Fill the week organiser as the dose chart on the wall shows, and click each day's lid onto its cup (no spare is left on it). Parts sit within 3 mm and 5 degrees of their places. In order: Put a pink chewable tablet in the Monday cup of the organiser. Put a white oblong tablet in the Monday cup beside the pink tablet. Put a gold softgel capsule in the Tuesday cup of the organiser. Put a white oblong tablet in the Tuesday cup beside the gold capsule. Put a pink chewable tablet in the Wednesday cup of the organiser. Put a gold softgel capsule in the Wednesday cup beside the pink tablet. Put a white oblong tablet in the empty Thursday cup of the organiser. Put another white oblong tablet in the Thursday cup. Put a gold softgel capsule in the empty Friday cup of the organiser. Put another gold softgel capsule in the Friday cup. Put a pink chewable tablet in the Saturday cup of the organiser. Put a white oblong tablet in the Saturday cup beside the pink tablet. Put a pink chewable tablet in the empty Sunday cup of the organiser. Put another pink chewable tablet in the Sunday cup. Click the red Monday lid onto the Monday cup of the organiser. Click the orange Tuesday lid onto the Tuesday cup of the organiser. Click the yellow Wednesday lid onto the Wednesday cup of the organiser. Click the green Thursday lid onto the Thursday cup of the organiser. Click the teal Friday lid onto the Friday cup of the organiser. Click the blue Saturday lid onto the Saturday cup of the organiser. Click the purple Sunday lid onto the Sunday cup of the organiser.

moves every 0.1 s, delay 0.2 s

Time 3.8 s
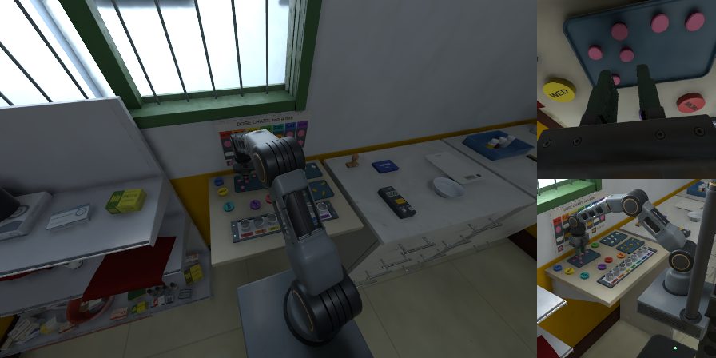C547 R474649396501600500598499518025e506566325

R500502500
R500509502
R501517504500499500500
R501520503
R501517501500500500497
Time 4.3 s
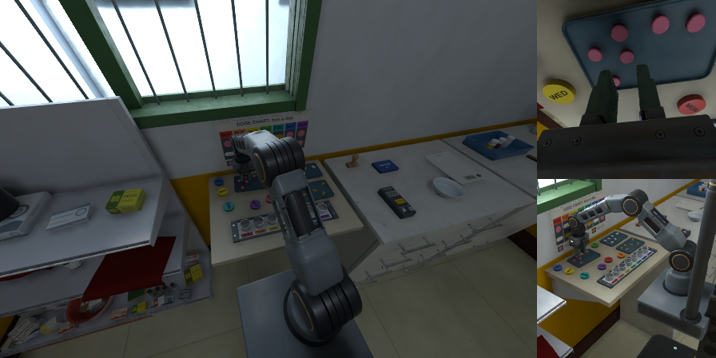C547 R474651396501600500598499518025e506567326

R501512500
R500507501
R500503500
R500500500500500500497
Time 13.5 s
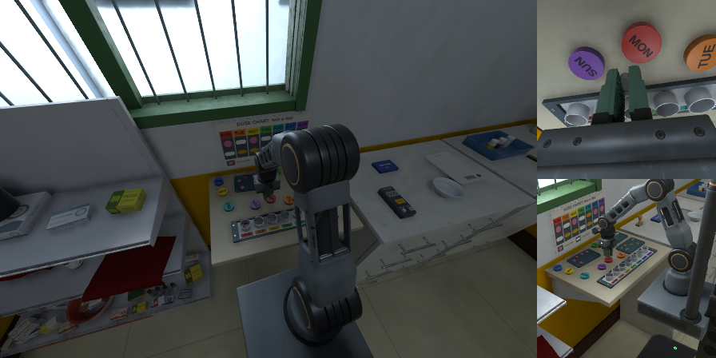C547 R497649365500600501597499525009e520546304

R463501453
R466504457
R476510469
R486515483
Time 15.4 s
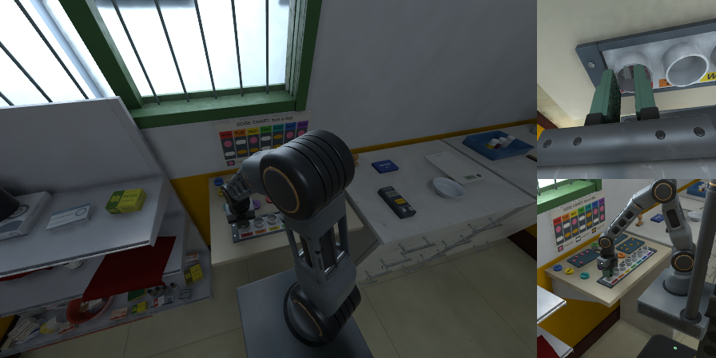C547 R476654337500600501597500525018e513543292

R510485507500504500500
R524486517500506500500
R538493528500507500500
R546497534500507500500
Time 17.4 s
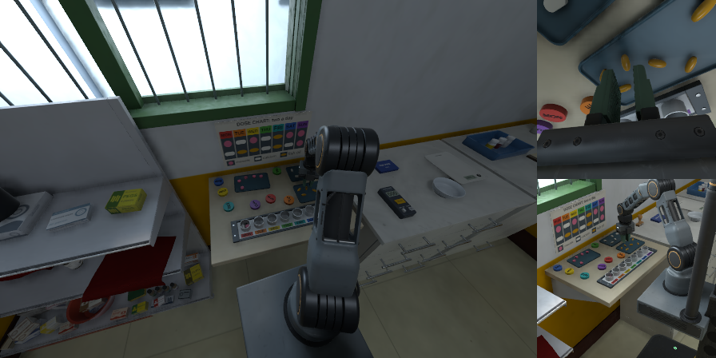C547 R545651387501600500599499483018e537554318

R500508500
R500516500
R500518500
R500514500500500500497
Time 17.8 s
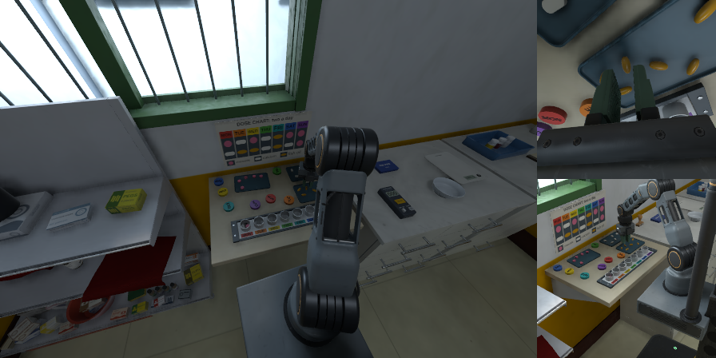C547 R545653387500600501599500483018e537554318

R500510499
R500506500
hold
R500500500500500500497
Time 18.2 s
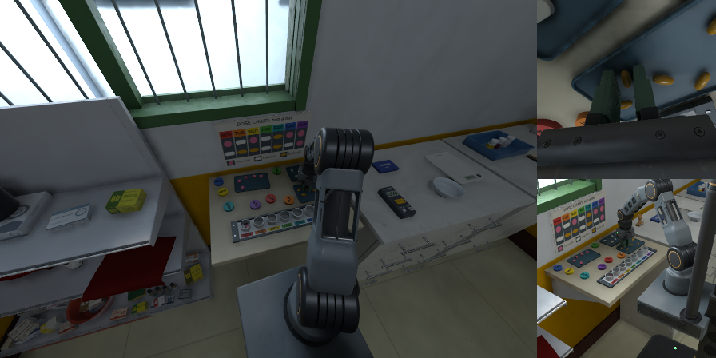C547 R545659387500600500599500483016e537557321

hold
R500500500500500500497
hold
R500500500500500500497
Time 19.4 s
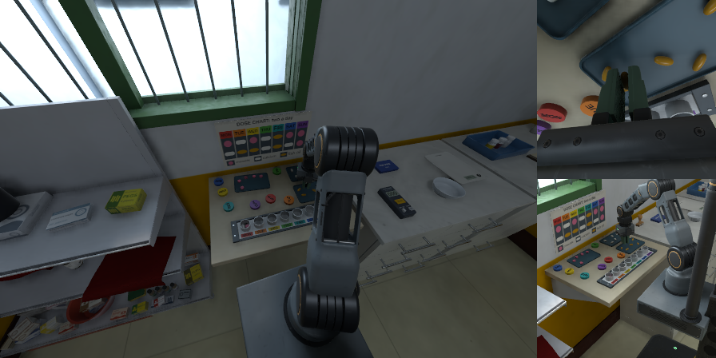C547 R542651384500600500599500486009e536553317

R455499467500491500500
R454499466500491500500
R454500466499491500500
R455500466499491501500
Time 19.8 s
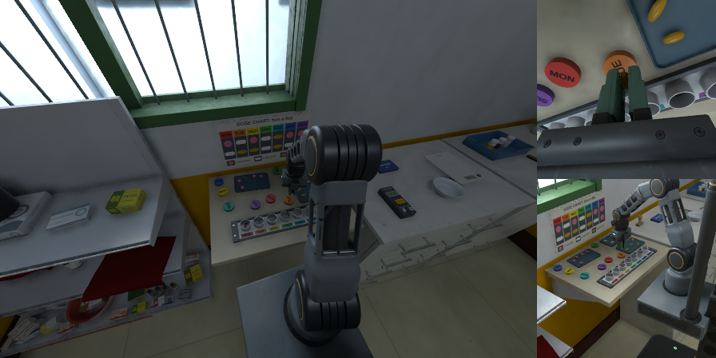C547 R524649371501600501600499498009e529547307

R456500465500491501500
R457500463500491500500
R463502460500491500500
R471505461499491501500
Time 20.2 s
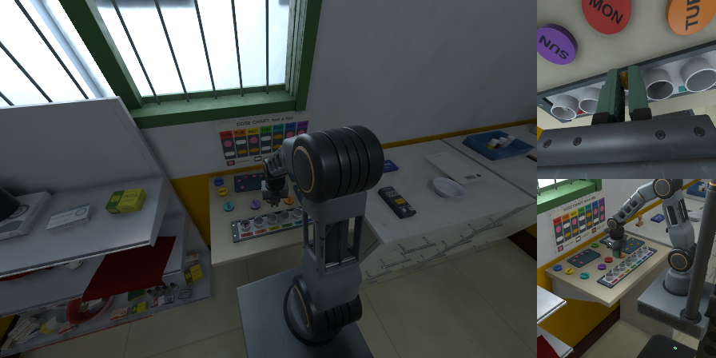C547 R504649356501600501599499512009e523543297

R483510472499493501500
R492514486500495500500
R497511495
hold
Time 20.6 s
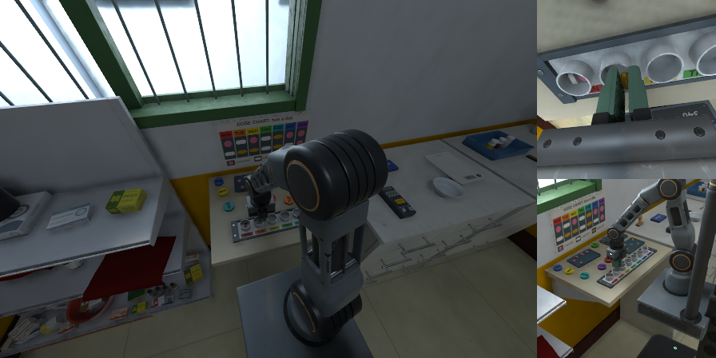C547 R493652342501600501597499523009e521541290

hold
hold
R500500500499500500509
hold
hold
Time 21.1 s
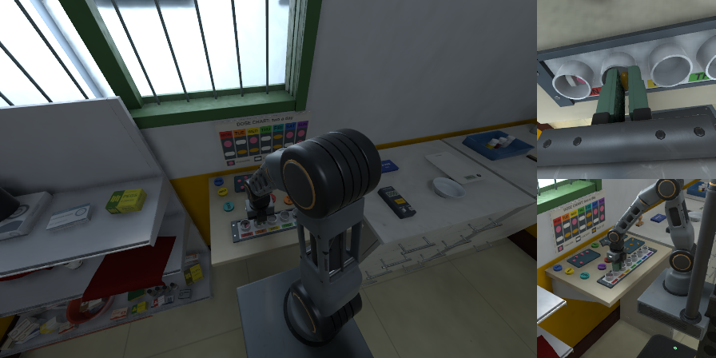C547 R493654341501600501597499525009e519541291

hold
hold
hold
hold
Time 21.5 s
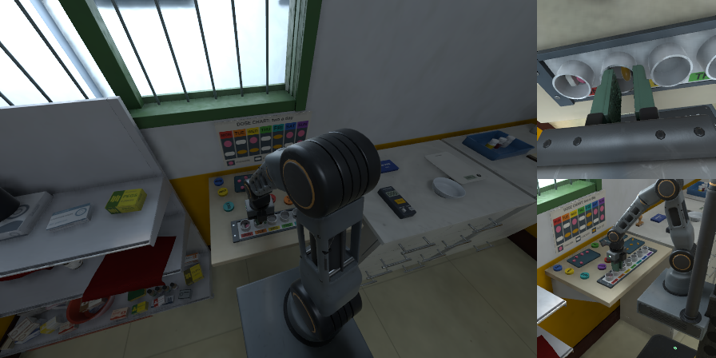C547 R493654341501600500597499525018e519541292

hold
hold
hold
R503491504500502500500
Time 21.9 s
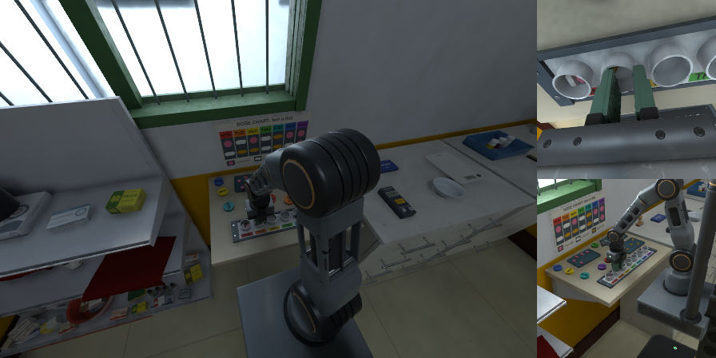C547 R493654341501600500597499525018e519541292

R507484510500504500500
R518486525501506501500
R529493539500508500500
R535498547500509500500
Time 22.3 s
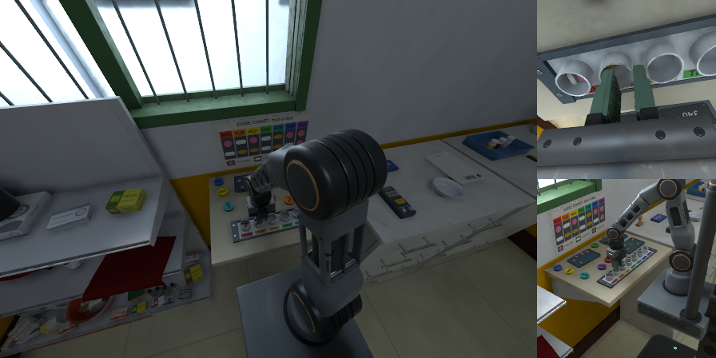C547 R494650343501600500598499522018e521541290

R537500550500509500500
R538501550500509500500
R538501551500510499500
R537501550501509499500
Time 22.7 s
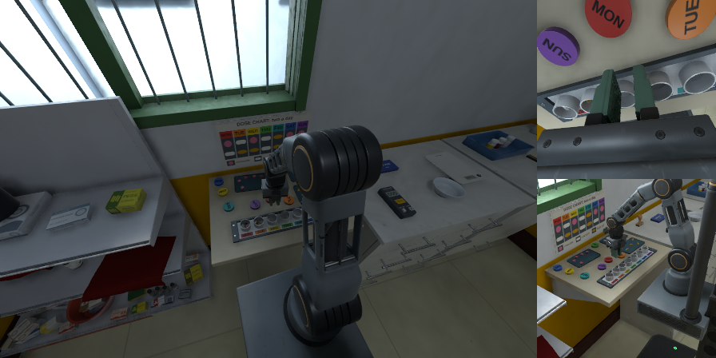C547 R508648362500600500600500509018e524544300

R537501550501509500500
R538501551501509500500
R538501551500509499500
R537501551500509499500
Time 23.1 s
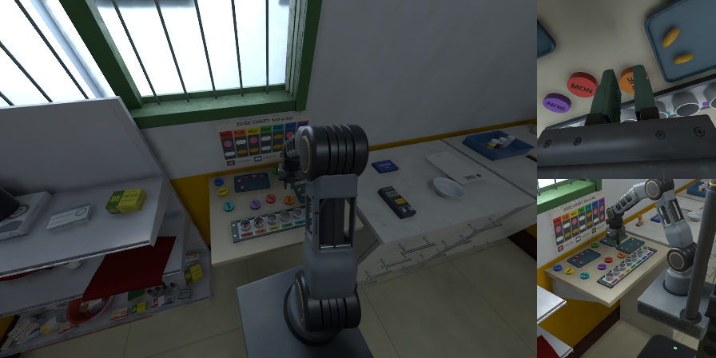C547 R525648384500600500600500495018e529551314

R535503548501509500500
R528507537501508500500
R518509524501506500500
R508506512
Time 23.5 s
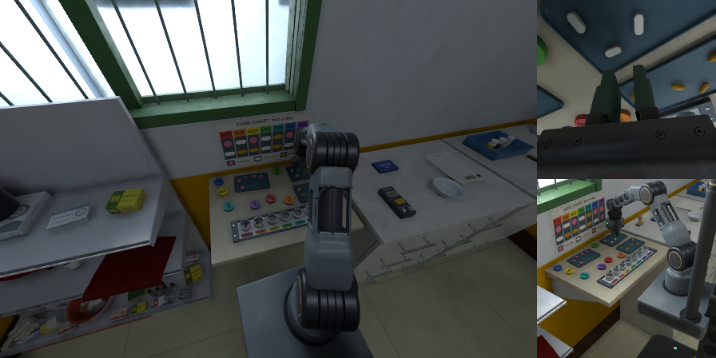C547 R541648405500600500598500482018e535564329

R502502504
hold
hold
hold
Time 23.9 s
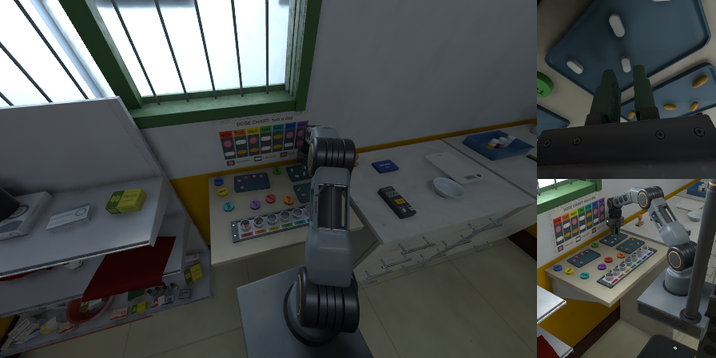C547 R546651412500600501597500477018e538570334

R500508500500501500500
R500516500500502500500
R500518499499502500500
R500514499500501500497
R500509500
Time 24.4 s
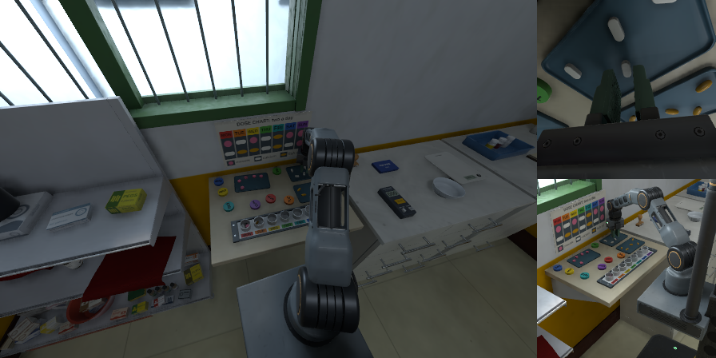C547 R546654412500600501597500475018e538571335

R500505500
R500502500500500500497
R500501500
R500500500500500500497
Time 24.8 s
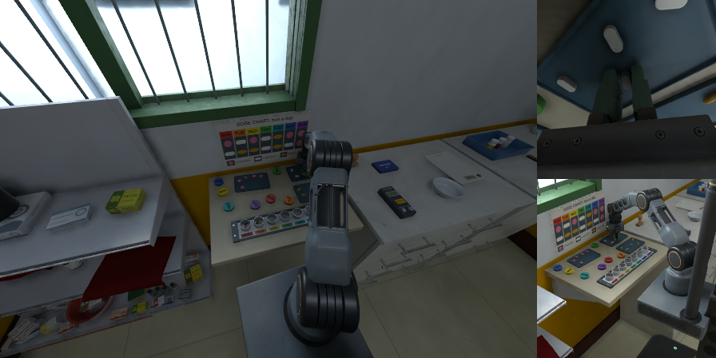C547 R546659412500600500597500474015e538573336

hold
R500500500500500500497
hold
hold
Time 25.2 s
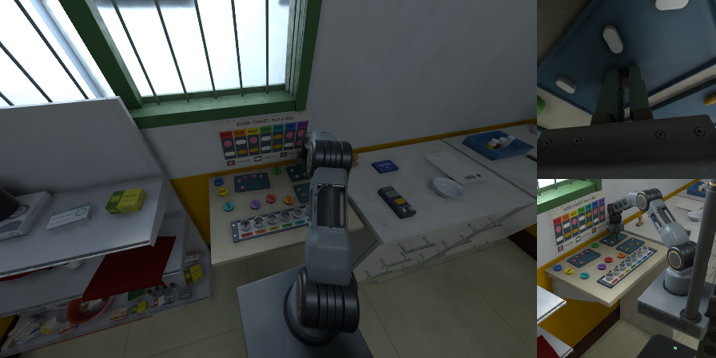C547 R546659412500600500597500474010e538573336

R500489500
R498479498
R490475488500498500500
R481479476500496500500
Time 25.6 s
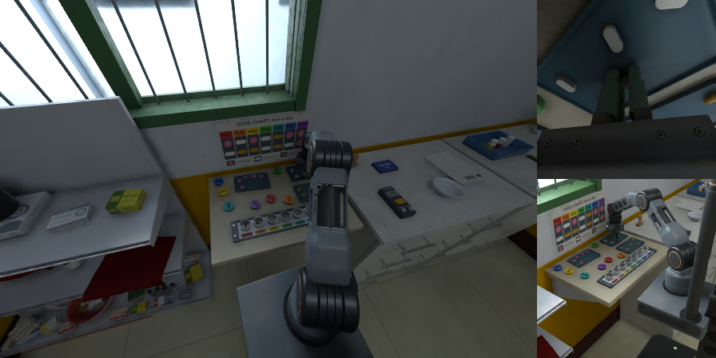C547 R546658412500600500597500474009e538573335

R473487464500493500500
R468496456500491500500
R465499454500491500500
R464499453499491500500
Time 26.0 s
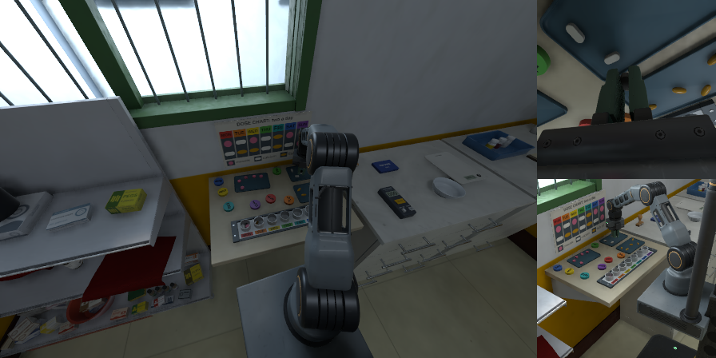C547 R538649402500600501598500481009e534561327

R465500453499491500500
R465500453500490500500
R464499452500490500500
R464499452499491500500
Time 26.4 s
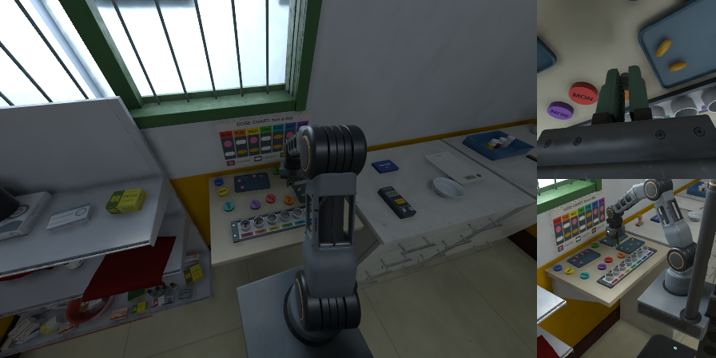C547 R523649381500600501600500494009e528550313

R465500454499491500500
R465501454499490500500
R465502454499490501500
R468504457499491501500
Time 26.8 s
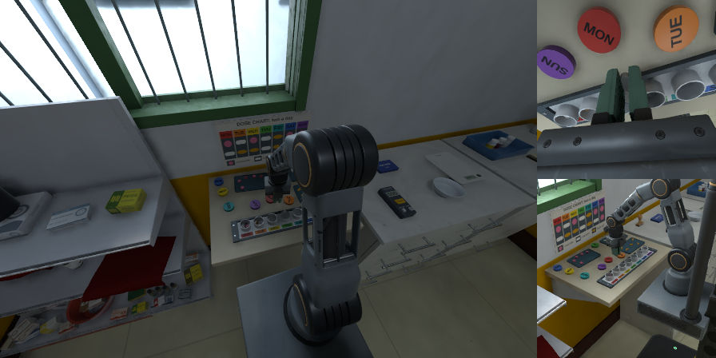C547 R507649360501600501600499509009e523543299

R477509470500492500500
R487514484500494500500
R495511494
hold
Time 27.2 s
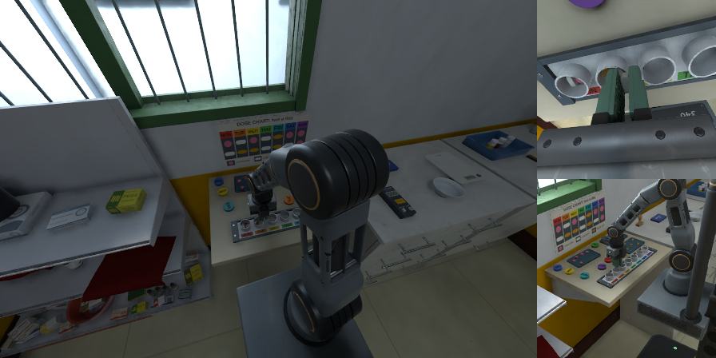C547 R494651343501600501597499523009e521541291

hold
hold
hold
hold
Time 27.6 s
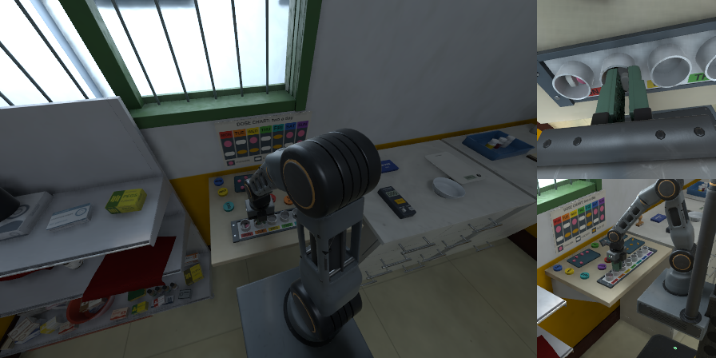C547 R493654341500600501597499525009e519541292

R499500500500500500509
hold
R500500500
hold
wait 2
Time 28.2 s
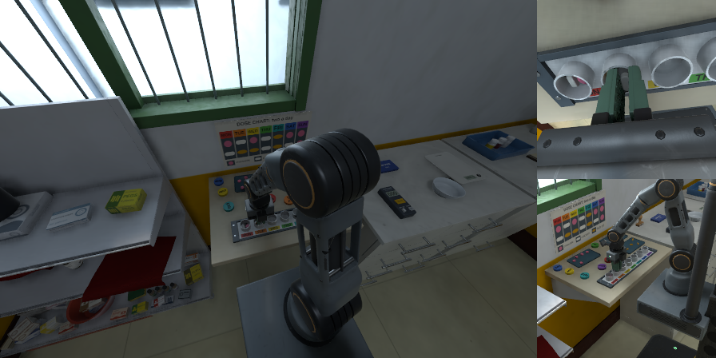C547 R493654341500600501597499525013e519541292

hold
hold
hold
R499492503500500500507
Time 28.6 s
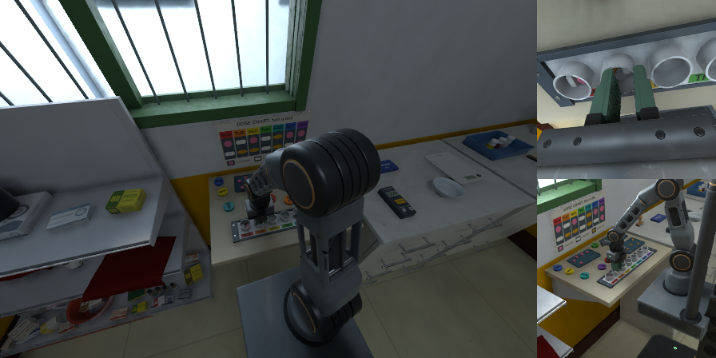C547 R493654341500600501597499525018e519541292

R496485508500501500500
R489487523
R482492538500502500500
R477497547
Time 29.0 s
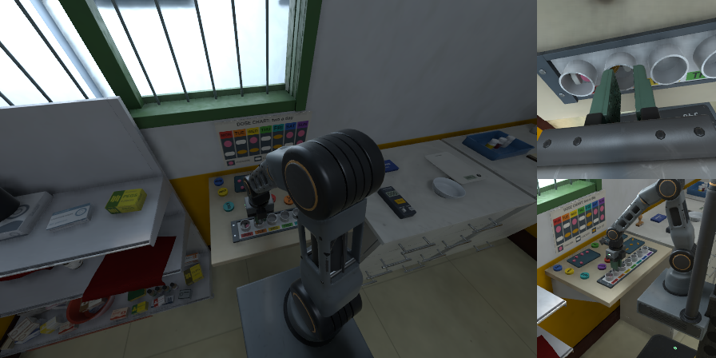C547 R492651343500600501597499524018e520541291

R476500549500502500500
R475501551500502500500
R475501551
R475501551500502500500
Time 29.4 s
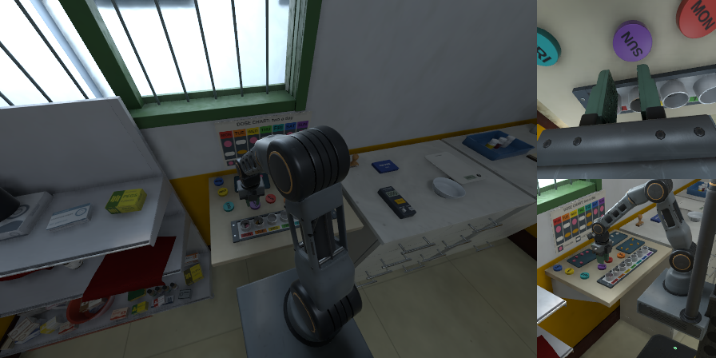C547 R483648362501600500598499522025e514547303

R477502547
R483506536501501501500
R490508522501501501500
R496506510
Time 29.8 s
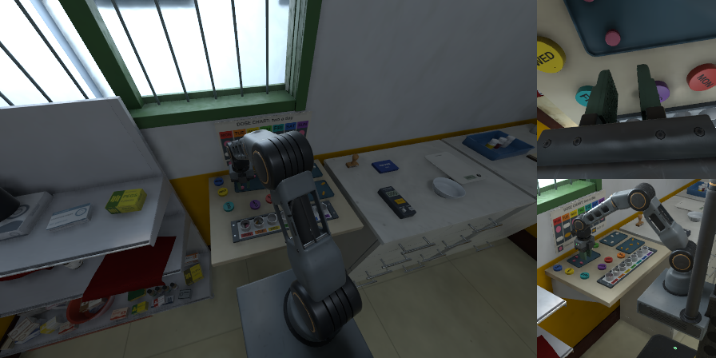C547 R472649384501600500598499519025e506559318

hold
R500500500
hold
R500501500
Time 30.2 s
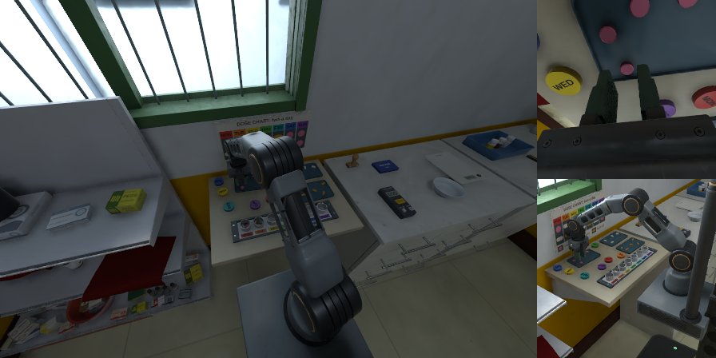C547 R470651390500600500598500518025e504564322

R500508500
R500515500
R500517500
R500514499500501500497
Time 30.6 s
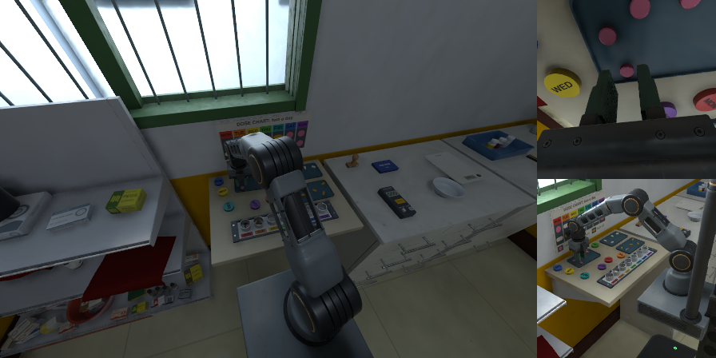C547 R469653390500600500598500518025e504564323

R500509500
R500506500
hold
R500500500500500500497
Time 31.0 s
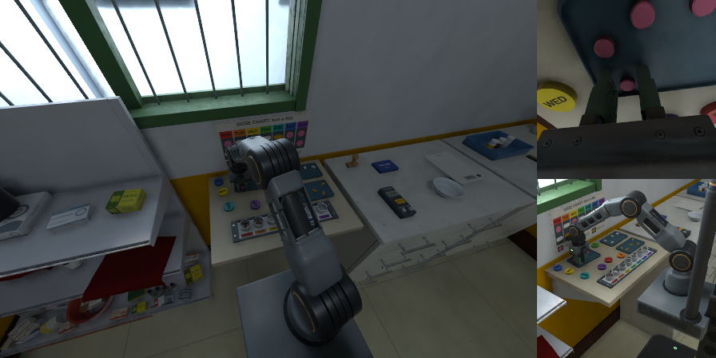C547 R469659390500600500598500518025e503567325

hold
R500500500500500500497
hold
R500500500500500500497
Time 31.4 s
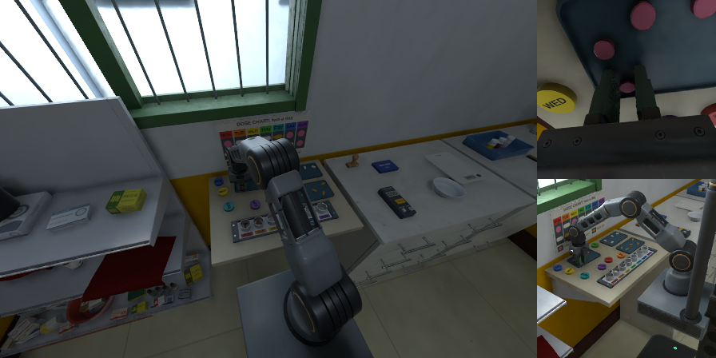C547 R469659390500600500598500518017e503567325

hold
R500500500500500500497
hold
R500498500
R500488500
R502478497
R512476485
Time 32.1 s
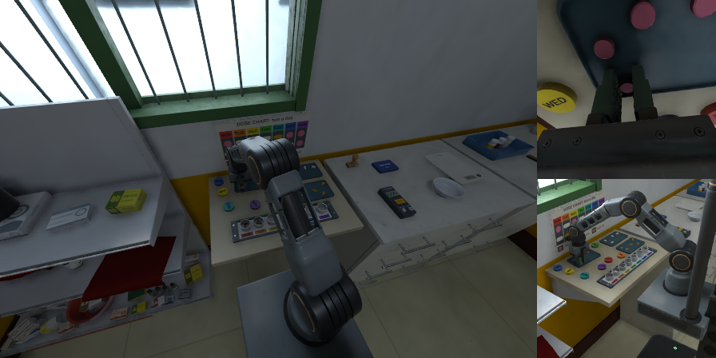C547 R469658389500600500598500518016e503567325

R522480471
R530488459
R535496452
R537500448
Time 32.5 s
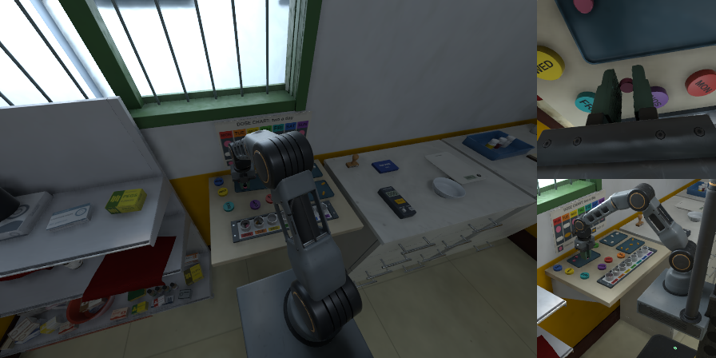C547 R476649381500600501598500518016e507558318

R538500448
R537501449
R535504452
R525510466
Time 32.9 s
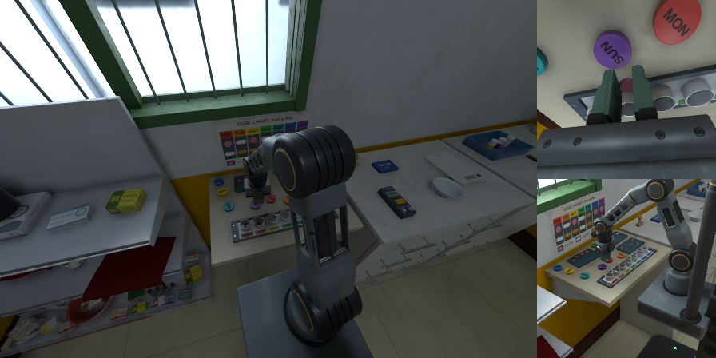C547 R492649358500600501598500518016e517545302

R514514481
R506511492
R502504497
hold
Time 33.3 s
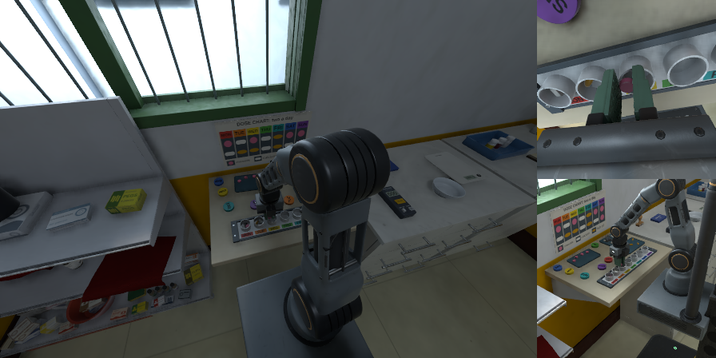C547 R501653346500600501598500518016e522541292

hold
R500500500500500500509
hold
hold
hold
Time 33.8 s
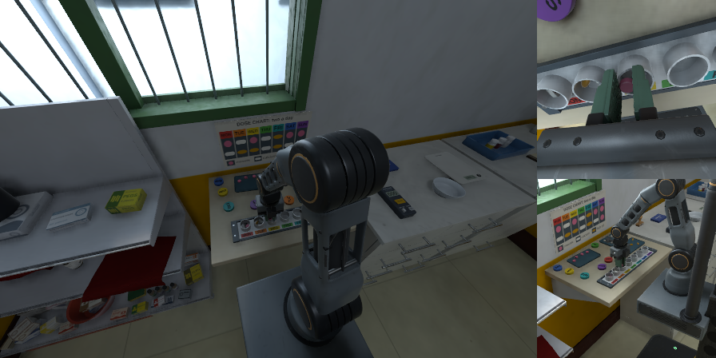C547 R502654345500600501598500518016e522541293

hold
hold
hold
hold
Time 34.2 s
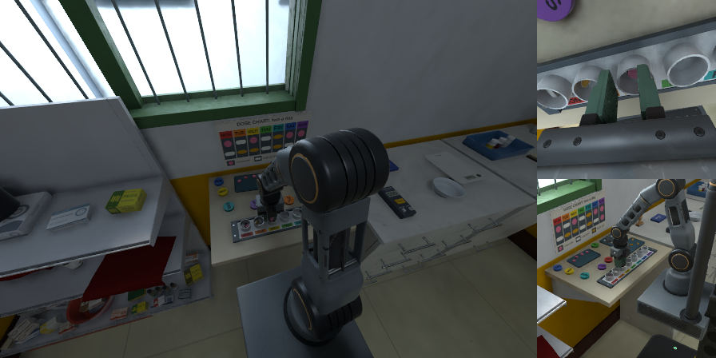C547 R502654345500600501598500518025e522541293

R503493503500495500493
R508486506500490500500
R521487515500486500500
R533492525500484500500
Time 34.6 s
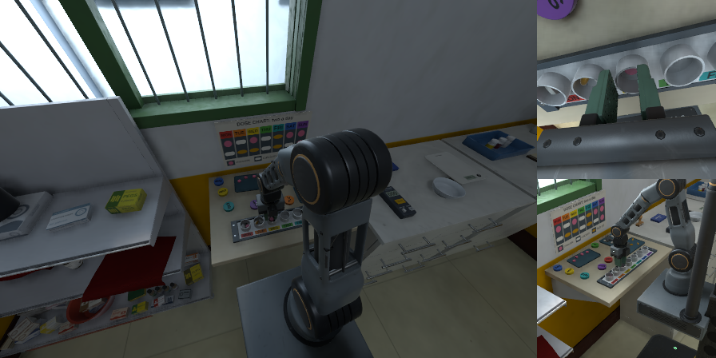C547 R503652346500600500597500523025e523541292

R541497531500482500500
R544499533500482500500
R545500533500482500500
R545501533500482499500
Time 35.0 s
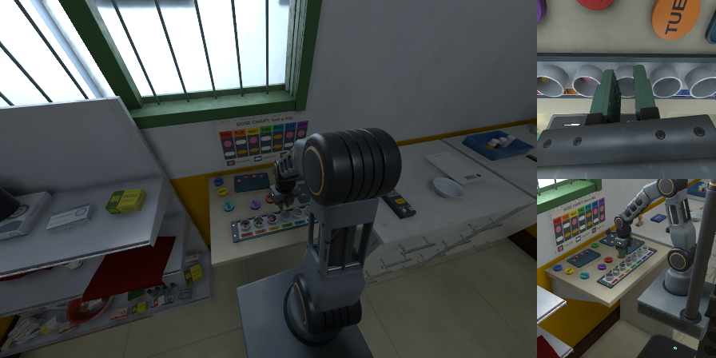C547 R517649357500600500589500546018e527541294

R545501534501481499500
R545501534501481500500
R545501533500482500500
R542503531500482499500
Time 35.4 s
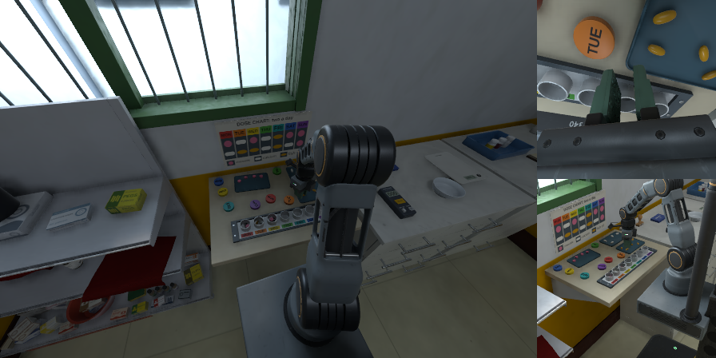C547 R537649372500600501572500569018e532545305

R531506523500485499500
R519508514501489500500
R509506507501494500500
hold
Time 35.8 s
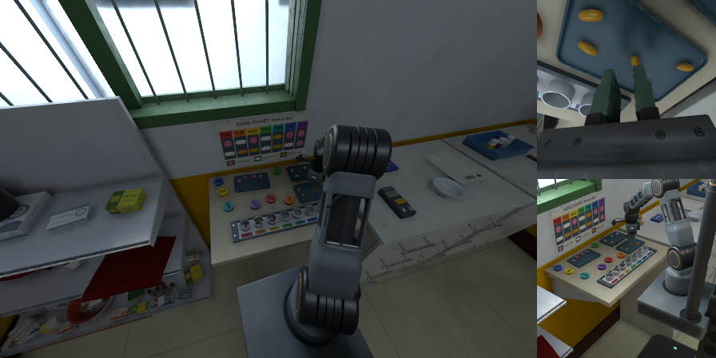C547 R553650383500600500554500584018e539552314

hold
hold
R500508500
R500515499
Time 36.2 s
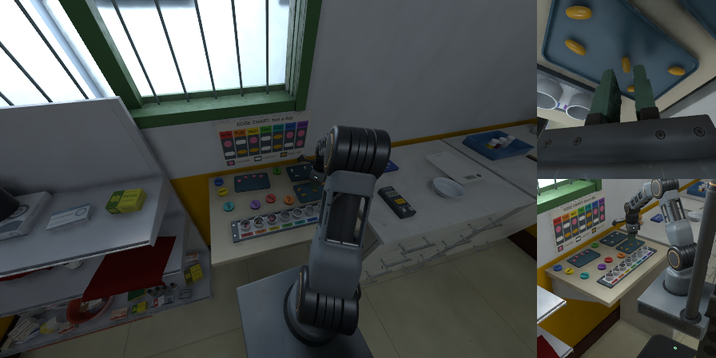C547 R554651384500600501551500586018e541553316

R500517499
R500514500500500500497
R500510500
R500506500
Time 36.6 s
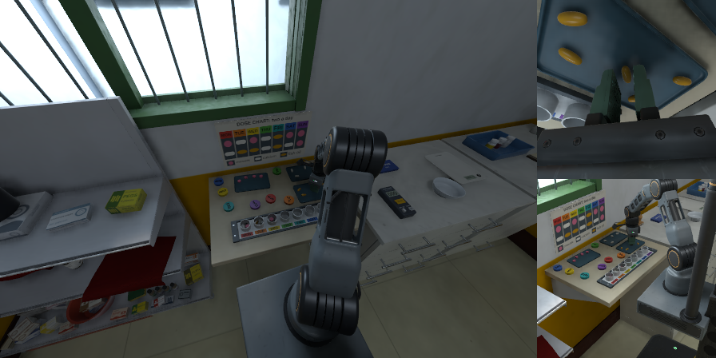C547 R554657384500600501551500586018e541555318

hold
R500501500500500500497
hold
R500500500500500500497
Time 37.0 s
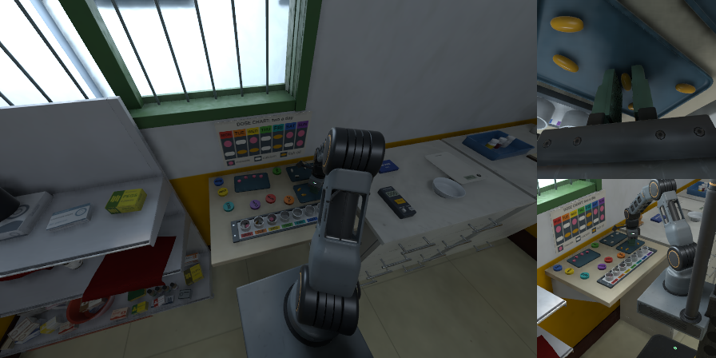C547 R554659384500600501551500586012e541556320

hold
R500499500500500500497
hold
hold
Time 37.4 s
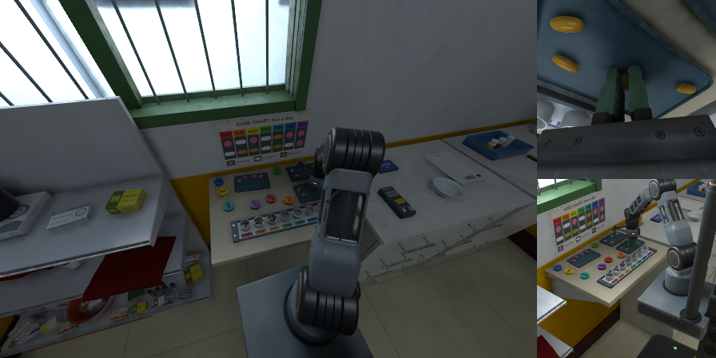C547 R554659384500600501551500586009e541556320

hold
R500489500
R497479499500501500500
R487476491500505500500
R474479483500510500500
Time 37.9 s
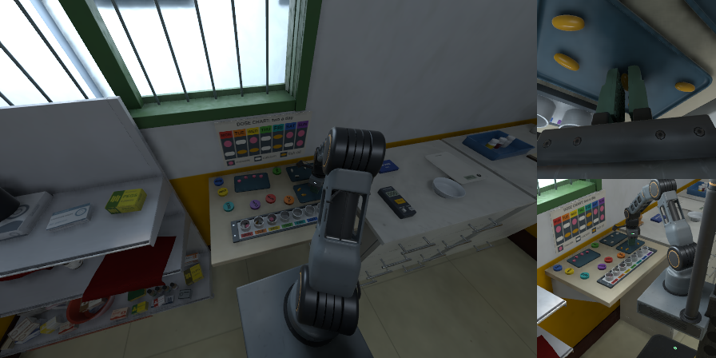C547 R554657384500600501551500586009e541555319

R461487475500515500500
R453496470500518500500
R450500467499519500500
R450500467499520500500
